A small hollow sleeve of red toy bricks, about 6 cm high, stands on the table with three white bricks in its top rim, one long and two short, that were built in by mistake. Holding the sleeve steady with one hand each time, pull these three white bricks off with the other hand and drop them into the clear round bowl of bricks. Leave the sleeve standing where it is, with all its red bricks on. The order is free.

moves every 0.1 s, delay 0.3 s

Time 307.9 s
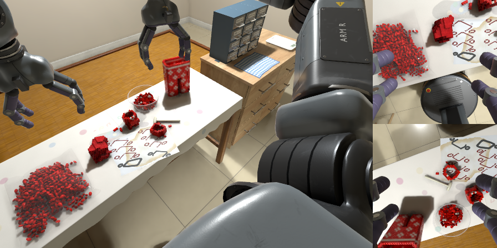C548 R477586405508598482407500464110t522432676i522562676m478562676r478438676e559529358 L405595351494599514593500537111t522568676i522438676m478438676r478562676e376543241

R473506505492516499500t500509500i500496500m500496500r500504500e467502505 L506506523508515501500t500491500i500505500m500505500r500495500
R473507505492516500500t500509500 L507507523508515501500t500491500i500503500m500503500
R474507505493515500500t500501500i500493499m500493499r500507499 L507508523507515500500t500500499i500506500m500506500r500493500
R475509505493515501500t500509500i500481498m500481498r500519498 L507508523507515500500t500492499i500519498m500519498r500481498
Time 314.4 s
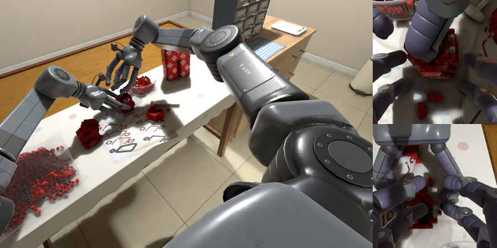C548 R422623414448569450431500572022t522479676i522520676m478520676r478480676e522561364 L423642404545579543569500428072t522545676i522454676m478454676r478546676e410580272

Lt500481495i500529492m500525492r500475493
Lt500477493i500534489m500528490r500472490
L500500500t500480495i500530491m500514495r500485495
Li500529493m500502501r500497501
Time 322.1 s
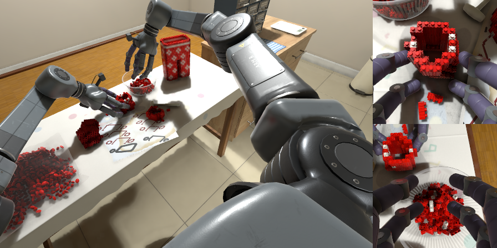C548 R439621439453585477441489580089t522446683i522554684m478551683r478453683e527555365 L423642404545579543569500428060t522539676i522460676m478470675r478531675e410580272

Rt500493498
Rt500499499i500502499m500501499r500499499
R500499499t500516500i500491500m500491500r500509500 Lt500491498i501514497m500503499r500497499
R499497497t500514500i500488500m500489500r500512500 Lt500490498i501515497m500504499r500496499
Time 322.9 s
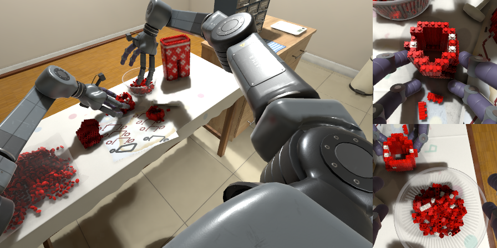C548 R439620438453585477441489580133t522425676i522577677m478577676r478424676e528555365 L423642404545579543569500428059t522539676i522460676m478473674r478528674e410580272

R499495494499499500500t500506500i500488500m500487500r500513500 Lt500492499i501512498m500498501r500502501
R498495492499499500500t500507500i500488500m500488500r500512500 Lt500493499i501511498m500497501r500503501
R497495492499499500500t500508500i500488500m500488500r500513500 Li501511499
R497495491499499500500t500508500i500488500m500488499r500512497 Li501511498r500502500
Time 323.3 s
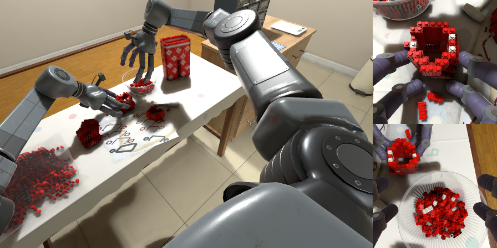C548 R438619436453585476441490580113t522432676i522564676m478563676r478438676e530553365 L423642404545579543569500428060t522538676i522460676m478474674r478527674e410580272

R498496490499499500500t500509500i500488495m500488493r500512491 Li501511498
R498496489499499500500t500509500i500488489m500488487r500513483
R497497489498499500500t500510500i500487481m500487482r500512484 Li501512498r500499500
R496497488498498500500t500511495i500489485m500489487r500511490 Lt500492499i501513498m500501500r500498500
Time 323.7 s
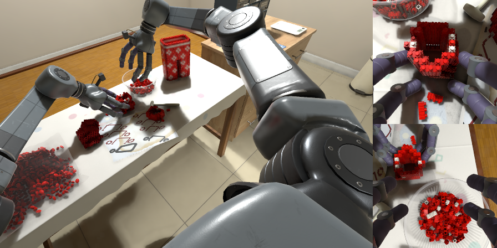C548 R437616432454585474440491579088t522442676i522549676m478548675r478454674e533551365 L423642404545579543569500428060t522539676i522460676m478471675r478530675e410580272

R496498487t500512488i500490491m500490493r500510496e504493500 Li501513498
R497498487499499500500t500512484i500490498m500491499r500510499 Li501513498
R497499486498499500500t500512486i500488500m500489500r500505500 Lt500492498i501512498
R496499486498499500500t500509491i500495500m500495500r500505500 Li501511498m500499500r500501500
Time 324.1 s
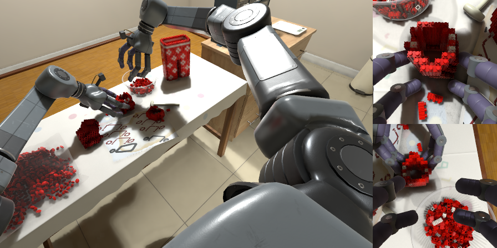C548 R436615427454584471438493578057t522456673i522532657m478531657r478470657e535549365 L423642404545579543569500428060t522539676i522460676m478472675r478529675e410580272

R496500487499498500500t500507497i500495500m500495500r500505500 Lt500493498i501510498m500498500r500503500
R497500488499498500500t500505499i500497500r500504500 Li501510498
R497501488498499500500t500505500 Li501512498m500499500r500501500
R497501488t500508500 Lt500490498i501515497m500504499r500496499
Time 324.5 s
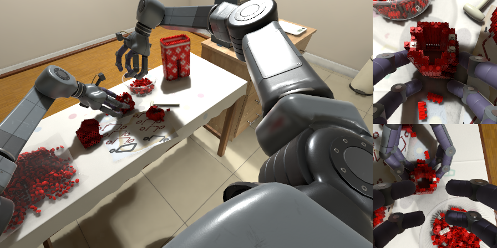C548 R434615421455584469437495577032t522471656i522522656m478521656r478478656e537547365 L423642404545579543569500428060t522539676i522460677m478472675r478529675e410580272

R497502489499499500500t500506500 Lt500488498i501518496m500507498r500493498
R497502489499498500500t500501499i500498499m500498499r500501499e502496499 Li501519496
R497503490t500501499i500496498m500496498r500504498e502495499 Li501517497m500503500
R497504490499499500500t500502500i500499500m500500499r500499500e502496499 Lt500490498i501516497m500499501r500501501
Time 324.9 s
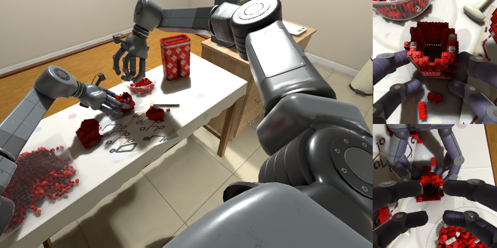C548 R433615416455583467436496577021t522479656i522519656m478519656r478481656e539547365 L423642404545579543569500428059t522538676i522460676m478472674r478528674e410580272

R498504491498499500500i500501501m500501501r500499501e501498499 Lt500492498i502514497m500496501r500503501
R498504492i500502501m500502501e500499500 Lt500493499i502512498m500495501r500505502
R497504493499499500500 Lt500494499i502510498m500495501r500505501
R498505493 Li502510498m500496501
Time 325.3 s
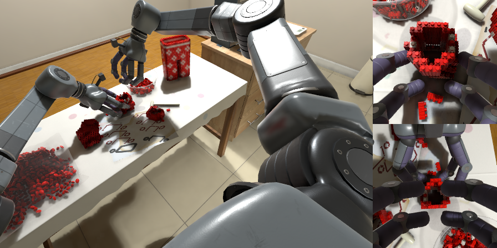C548 R432617411456583465434497575017t522481656i522517655m478517655r478482655e539545365 L423642404545579543569500428059t522538676i522460677m478476674r478525673e410580272

R498505493499499501500 Lt500493499i502512498m500499500r500501500
R498504494 Lt500491498i502514497m500502499r500498499
R498505495499499500500 Lt500490498i502516497m500505499r500496499
R499505495 Li502516497r500496499
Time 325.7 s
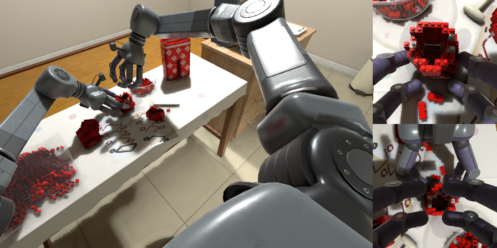C548 R431619408456582463433498574018t522482656i522518656m478518656r478482656e540546365 L423642404545579543569500428060t522539676i522460676m478471675r478530675e410580272

R499505495 Li502516497
R499504496 Li502515497m500501500r500499500
R499504496499499500500 Lt500491498i502514497m500498500r500501500
R499504497 Lt500492499i502513498r500502501
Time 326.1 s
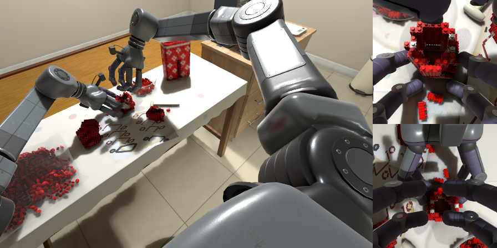C548 R430621406456581462432499574018t522482656i522518656m478518656r478482656e540547365 L423642404545579543569500428059t522538676i522460676m478475674r478527674e410580272

R499504497 Li502512498m500497501r500503501
R499504497 Lt500493499i502512498m500497501
Li502512498
Li502512498
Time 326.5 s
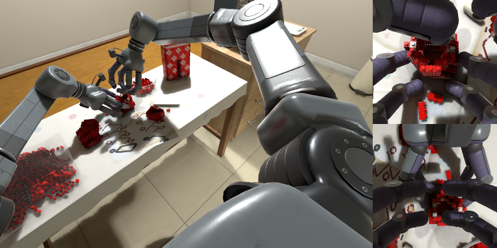C548 R430623404457581460432499573018t522482656i522518656m478518656r478482656e539548365 L423642404545579543569500428060t522539676i522460676m478474674r478527674e410580272

Li502512498
Lt500492499i502513498m500501500
Li502513498r500499500
Li502513498
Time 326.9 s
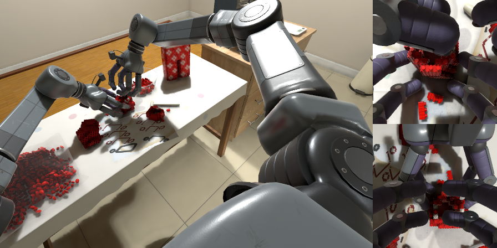C548 R429624404457581460432499573018t522482656i522518656m478518656r478482656e539548365 L423642404545579543569500428060t522539676i522460676m478471675r478529675e410580272

Li502512498
Li502512498m500499500r500501500
Lt500493498i502511498r500502500
Li502510498m500498500
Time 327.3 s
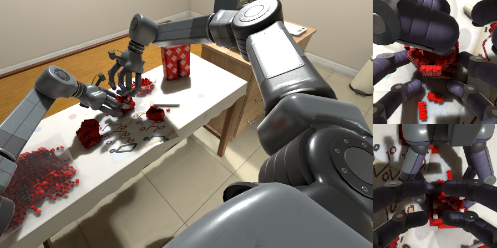C548 R429624404457581461432499573018t522482656i522518656m478518656r478482656e539548365 L423642404545579543569500428060t522539676i522460676m478472675r478528675e410580272

Li502511498m500499500
Lt500491499i502513498m500501500r500499500
Lt500489498i502517497m500505499r500495499
Li502517497
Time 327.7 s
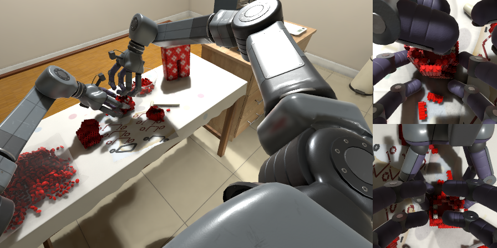C548 R429624404457581461432499573018t522482656i522518656m478518656r478482656e539548365 L423642404545579543569500428060t522539676i522460676m478471675r478530675e410580272

Li502516497m500503499r500497499
Lt500491498i502514497m500499500r500501500
Lt500492499i502512498m500497501r500504501
Lt500493499i502511498m500496501
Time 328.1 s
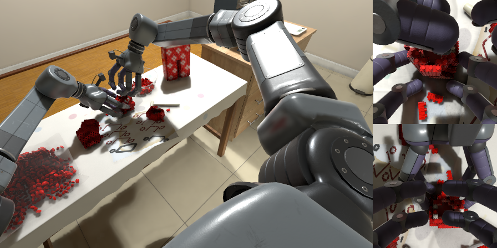C548 R429624404457581461432499573018t522482656i522518656m478518656r478482656e539548365 L423642404545579543569500428059t522538676i522460676m478475674r478526674e410580272

Li502511498r500503501
Li502511498
Li502512498r500500499
Lt499492499i502513498m500501500r500499500
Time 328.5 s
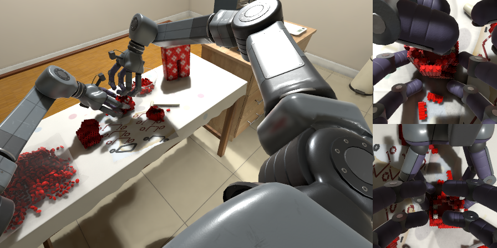C548 R429624404457581461432499573018t522482656i522518656m478518656r478482656e539548365 L423642404545579543569500428060t522539676i522460676m478472675r478529675e410580272

Lt499491498i502513497m500502499
Li502514497r500498500
Li502513498r500499500
Li502513498
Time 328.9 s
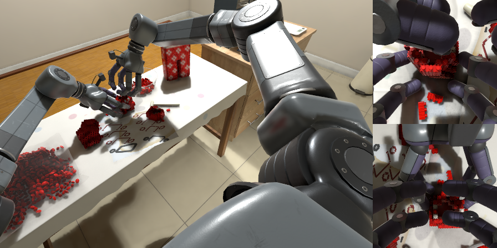C548 R429624404457581461432499573018t522482656i522518656m478518656r478482656e539548365 L423642404545579543569500428060t522539676i522460676m478472675r478529674e410580272

Li502513498m500499501
Lt501492499i502513498r500501500
Li502513498
Lt500493499i502512498
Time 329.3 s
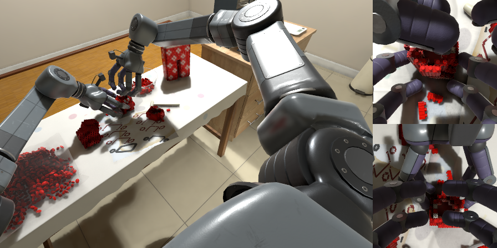C548 R429624404457581461432499573018t522482656i522518656m478518656r478482656e539548365 L423642404545579543569500428059t521538676i522460677m478473674r478528675e410580272

Li502512498m500499500r500501500
Li502511498
Li502511498r500501500
Li502512498
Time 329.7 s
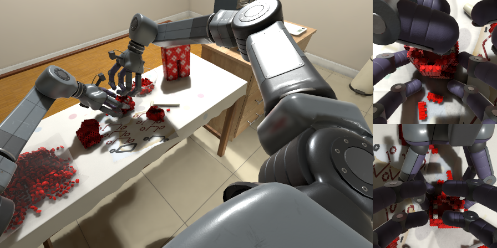C548 R429624404457581461432499573018t522482656i522518656m478518656r478482656e539548365 L423642404545579543569500428060t522538676i522460677m478472675r478529675e410580272

Li502512498m500501500r500499500
Lt500492499i502513498
Li502513498
Li502512498
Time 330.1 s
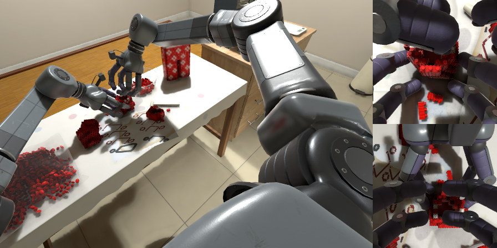C548 R429624404457581461432499573018t522482656i522518656m478518656r478482656e539548365 L423642404545579543569500428060t522538676i522460677m478471675r478530675e410580272

Lt500493499i502511498m500499500r500501500
Lt500494499i502511498m500498500r500502500
Li502510498
R500504500 Li502510498r500502500
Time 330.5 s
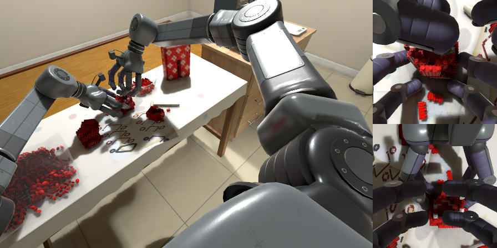C548 R429624404457581461432499573018t522482656i522518656m478518656r478482656e539548365 L423642404545579543569500428060t522538676i522460677m478472675r478529675e410580272

R500511500499500500500 Lt500493499i501511498r500500501
R500516500 Li501513498m500502500r500498500
R500517500 Lt500492498i501513497m500503499r500497499
R500513500 Li501513498r500498499
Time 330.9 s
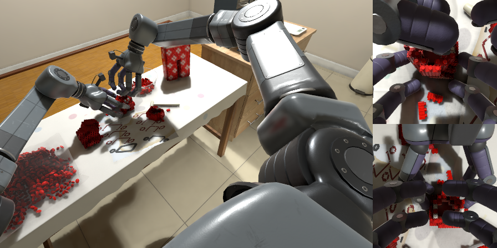C548 R429625404457581460432499573018t522482656i522518656m478518656r478482656e539549365 L423642404545579543569500428060t522538676i522459677m478470675r478531675e410580272

R500510500 Li501512498m500501500
R500506500 Li501512498m500499500r500501500
Li501513498
Li501513498
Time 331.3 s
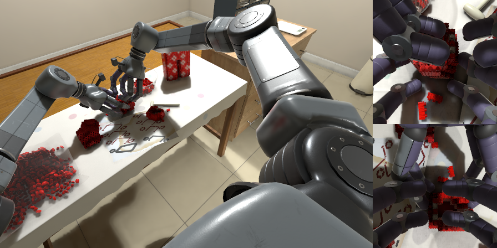C548 R429632404457581460432500573018t522482656i522518656m478518656r478482656e538552365 L423642404545579543569500428059t522538676i522460676m478472674r478528674e410580272

Li501513498m500501500r500499500
Lt500491499i501514498m500502500r500498500
Rt500505500i500495500m500496501r500505500 Li501515498
Li501514498
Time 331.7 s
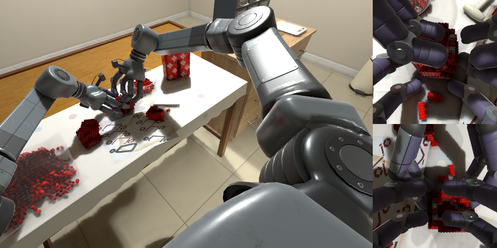C548 R429633404457581460432500573018t522482656i522518656m478518656r478482656e538552365 L423642404545579543569500428059t522538676i522460677m478472674r478529674e410580272

Rt500505500i500495500m500495500r500505500 Lt500493498i501512497m500499500r500501500
Rt500503500i500495500m500494500r500505500 Lt501494499i501510498m500496501r500504501
Rt500503500i500495500r500505500 Lt501495499i501509498m500495501r500505501
Rt500503500i500495500m500494499r500505500 Lt500494499i501510499m500498501r500502501
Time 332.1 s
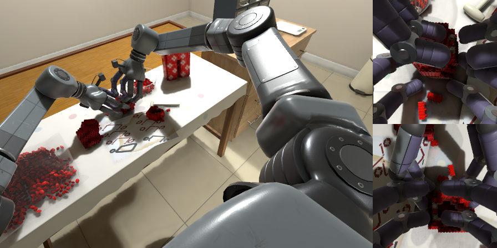C548 R429633404457581460432499573009t522486656i522514656m478515657r478486656e538552365 L423642404545579543569500428059t522538676i522460677m478473674r478527674e410580272

Rt500504500i500495500m500494499r500500499 Lt500492499i501513498m500501500r500499500
Rt500504500m500494499r500500499 Lt500490498i501515497m500505499r500495499
Rt500500499i500499499m500499499r500502498 Lt500491498i501514497m500504499r500496499
Rt500500499i500497498m500497498r500505498 Lt500492498i501513497m500501499r500499499
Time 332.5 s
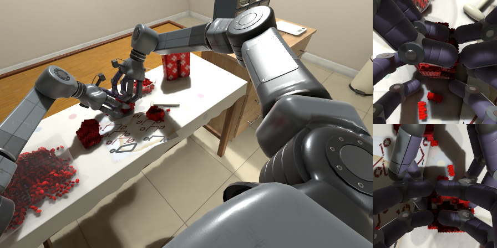C548 R429632404457581460432500573000t522490656i522509656m478511657r478489657e538552365 L423642404545579543569500428060t522538676i522460677m478470675r478531675e410580272

Lt500493499i501511498m500498500r500502500
Rt500501499r500505498 Lm500497501r500503501
hold
Li501512498m500499500r500501500
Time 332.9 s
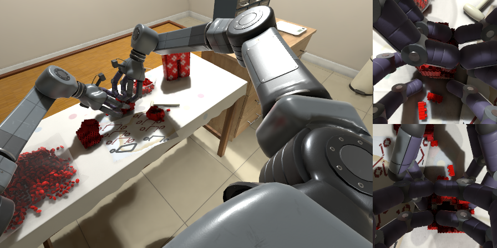C548 R429633404457581460432500573000t522491656i522507656m478510656r478489656e538552365 L423642404545579543569500428060t522538676i522460676m478473674r478528674e410580272

Li501512498m500501499r500499499
R501501501 Li501512498
R501500501 Lt500492498i501512498m500501500r500499500
Li501513498
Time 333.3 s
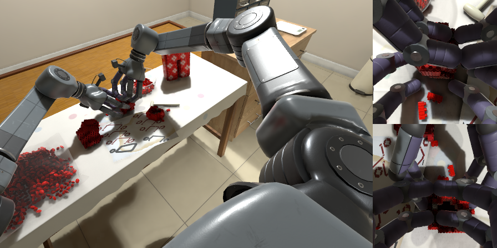C548 R429632404457581460432500573000t522491656i522507656m478510656r478489656e538552365 L423642404545579543569500428060t522539676i522460677m478471675r478530675e410580272

R501499500 Lm500501500r500499500
R500498500
R500496500
R500494500
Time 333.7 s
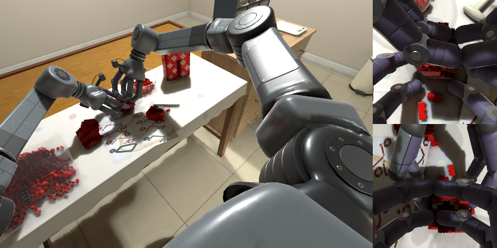C548 R429632404457581460432500573000t522491656i522507656m478510657r478489657e538552365 L423642404545579543569500428060t522538676i522460677m478472674r478529674e410580272

R500490500
R500487500
R500488500
hold
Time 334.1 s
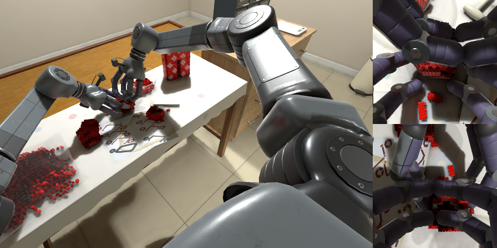C548 R429631404457581460432500573000t522491656i522507656m478511657r478489657e538551365 L423642404545579543569500428059t522538676i522460677m478472674r478528674e410580272

hold
hold
R502491509502501500500
R505484521504502500500
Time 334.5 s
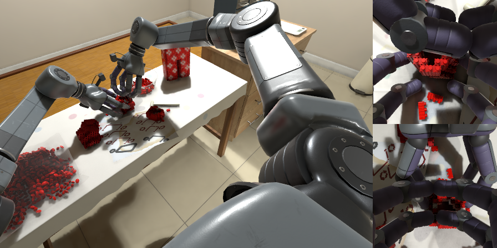C548 R430627404457581460432500573000t522491656i522507656m478511657r478489657e539549365 L423642404545579543569500428059t522538676i522460677m478472674r478528674e410580272

R507484532505502499500
R509490538506502499500
R509496541507503499500
R509502539507503499500
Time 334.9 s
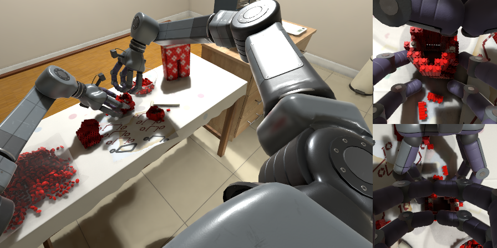C548 R431622411456582464433497574000t522491656i522507656m478511657r478489657e537548365 L423642404545579543569500428059t522538676i522460677m478472674r478528674e410580272

R508508534506503500500
R506511528505503500500
R505514521505502499500
R503514515504502499500
